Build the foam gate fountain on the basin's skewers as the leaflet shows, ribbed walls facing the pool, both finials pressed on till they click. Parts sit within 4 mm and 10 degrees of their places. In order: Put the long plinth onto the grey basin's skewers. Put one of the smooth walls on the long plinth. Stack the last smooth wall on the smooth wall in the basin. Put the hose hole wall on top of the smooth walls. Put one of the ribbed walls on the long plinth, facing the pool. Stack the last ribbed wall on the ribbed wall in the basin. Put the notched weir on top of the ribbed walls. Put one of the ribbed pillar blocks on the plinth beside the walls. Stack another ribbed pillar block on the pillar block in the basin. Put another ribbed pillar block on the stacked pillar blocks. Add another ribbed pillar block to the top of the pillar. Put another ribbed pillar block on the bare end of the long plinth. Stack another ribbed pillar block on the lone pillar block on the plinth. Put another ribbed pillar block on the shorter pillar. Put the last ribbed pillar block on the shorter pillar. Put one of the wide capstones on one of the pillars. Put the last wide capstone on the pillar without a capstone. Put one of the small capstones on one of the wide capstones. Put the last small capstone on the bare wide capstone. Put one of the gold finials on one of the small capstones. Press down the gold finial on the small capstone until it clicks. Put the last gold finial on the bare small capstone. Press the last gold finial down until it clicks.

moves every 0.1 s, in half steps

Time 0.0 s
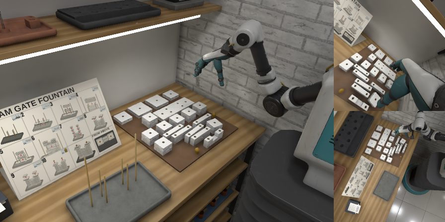C534 R548618485500600500422500563096t515488623i521606624m504606625r487607622l472604602e616630468

R500496496
hold
R498498494498500501500
R494500491497500503500
R490502487493500505500
R487502484491498506500
R485502478488498509500
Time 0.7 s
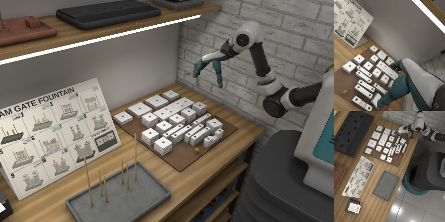C534 R546618483497600495422501562096t515488623i521606624m504606625r487607622l472604602e616631468

R482502475485498510500
R479504469481500512500
R475504465475500514500
R473502459472500515500
R472500457468500517500
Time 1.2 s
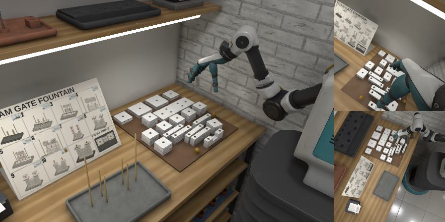C534 R540620475487596477421504561096t515488623i521606624m504606625r487607622l472604602e616633465

R473498453464500518500
R471496449460502520500
R471492447456502519500
R472486444449502518500
R474480446443504518500
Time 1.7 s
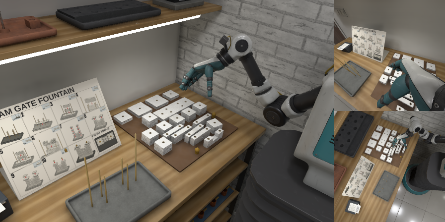C534 R532618461472578443420515559096t515488623i521606624m504606625r487607622l472604602e616636461

R477474447438506518500
R478468450433506516500
R480462454428506513500
R482456464421508512500
R485452474416508509500
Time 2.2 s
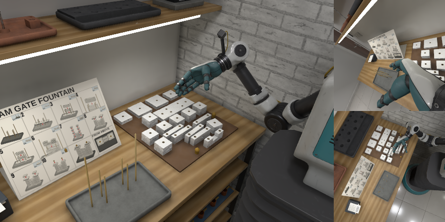C534 R527609449462534414420536549096t515488623i521606624m504606625r487607622l472604602e617641454

R490448487412506506500
R495446498405506503500
R502448510405504499500
R511450517405500494500
R518452523408494491500
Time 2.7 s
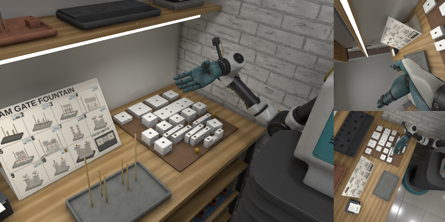C534 R526592449457454422423563506096t515488623i521606624m504606625r487607622l472604602e618645447

R522458528409490488500
R526462533411486486500
R528468538410482484500
R528474543408478485500
R527484547406474485500
